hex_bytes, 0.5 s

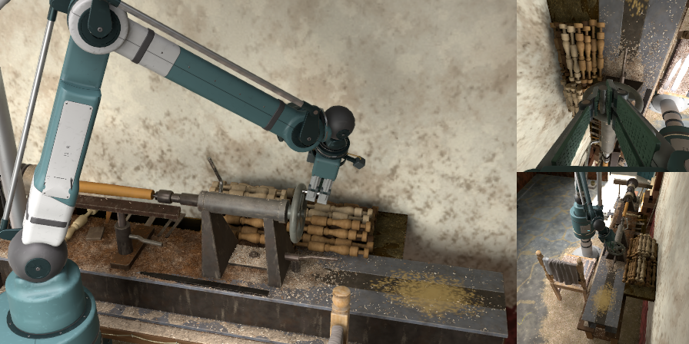R 157 990 1700, -11 91 41, -23 37 -90, 14. Camera 1274, -1 48 88, 100 1 0

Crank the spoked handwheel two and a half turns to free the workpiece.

7FE9E67C7800800800FFF
